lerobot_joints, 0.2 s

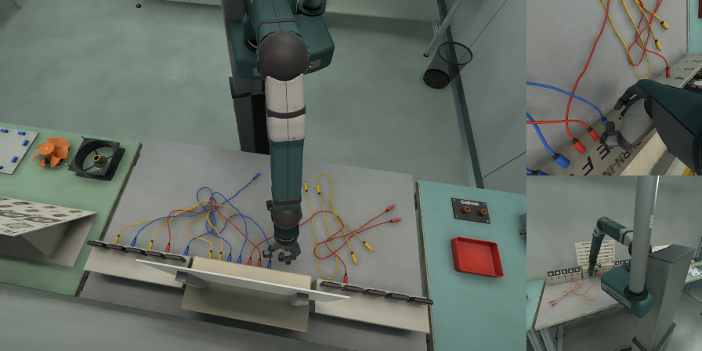R joints 5 67 84 7 -93, 656 -88 69, 26 -63 -73, 26 78 -57, 17, tips 17 25 107, 17 69 108, 7 44 74. Torso joints 867. Base. Camera 790 -132 943, -44 6 -90, 17 98 -1
{"j1.pos": 5.1, "j2.pos": 67.3, "j3.pos": 84.3, "j4.pos": 7.0, "j5.pos": -92.6, "grip.pos": 17, "thumb_x.pos": 17.1, "thumb_y.pos": 24.8, "thumb_z.pos": 106.9, "index_x.pos": 17.0, "index_y.pos": 69.1, "index_z.pos": 107.8, "middle_x.pos": 6.5, "middle_y.pos": 43.8, "middle_z.pos": 73.9, "t1.pos": 867.4, "forward.pos": 0.0, "left.pos": 0.0, "turn_left.pos": 0.0}

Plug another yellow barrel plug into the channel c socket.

{"j1.pos": 1.6, "j2.pos": 63.6, "j3.pos": 91.3, "j4.pos": -0.1, "j5.pos": -87.7, "grip.pos": 18, "thumb_x.pos": 16.9, "thumb_y.pos": 23.9, "thumb_z.pos": 107.2, "index_x.pos": 16.8, "index_y.pos": 69.6, "index_z.pos": 107.7, "middle_x.pos": 6.5, "middle_y.pos": 43.9, "middle_z.pos": 73.9, "t1.pos": 867.3, "forward.pos": 0.2, "left.pos": 0.0, "turn_left.pos": 0.0}
